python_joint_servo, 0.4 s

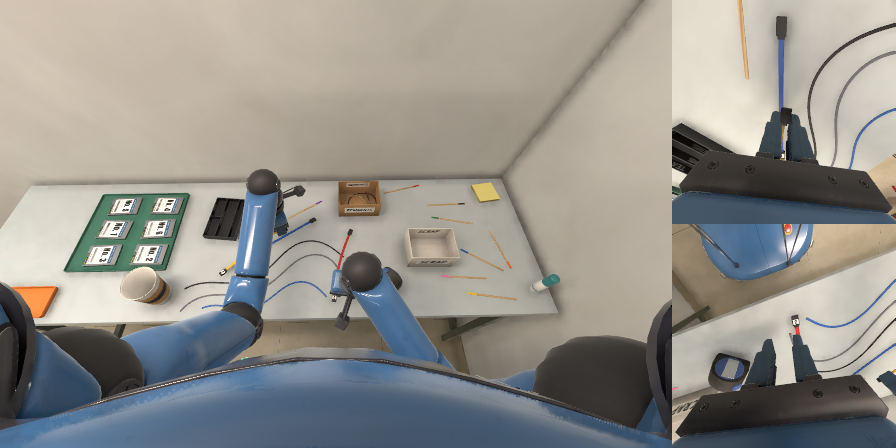R joints -40 -10 131 -1 -112 47, 309 -24 894, 12 9 -99, 11 99 11, 26. L joints -5 13 98 0 -110 120, 513 180 865, 2 0 -100, -91 -42 -2, 13. Torso joints 686. Base. Camera 98 1 1596, 51 1 -86, 2 -100 0
right.servo_j([-0.705, -0.179, 2.280, -0.009, -1.949, 0.818])
right.gripper.move(0.026)
left.servo_j([-0.082, 0.234, 1.713, -0.001, -1.924, 2.089])
left.gripper.move(0.013)
torso.move(0.686)
base.move(0.000, 0.000, 0.000)

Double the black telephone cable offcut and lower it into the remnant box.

right.servo_j([-0.751, -0.104, 2.202, -0.001, -1.948, 0.860])
left.servo_j([-0.030, 0.330, 1.433, 0.000, -1.766, 2.241])
left.gripper.move(0.000)
